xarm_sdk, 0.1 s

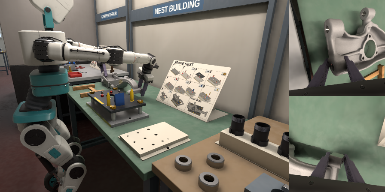R 599 -66 27, -8 38 -92, 14 -91 -39, 45. L 474 496 49, 6 -44 -89, 17 -88 45, 49. Base. Camera 109 -1202 384, 40 87 -30, 91 -41 0
right.set_servo_cartesian([598.9, -65.5, 26.5, -157.0, 1.2, 9.0])
right.set_gripper_position(297)
left.set_servo_cartesian([473.8, 495.9, 48.6, 153.5, 1.4, 10.1])
left.set_gripper_position(325)
base.move(0.0, 0.0, 0.0)

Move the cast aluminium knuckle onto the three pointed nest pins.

right.set_servo_cartesian([593.7, -46.1, 52.3, -154.2, 0.9, 9.2])
right.set_gripper_position(234)
left.set_servo_cartesian([478.0, 476.9, 78.4, 150.8, 0.7, 9.5])
left.set_gripper_position(268)
base.move(-0.1, 0.0, 0.0)
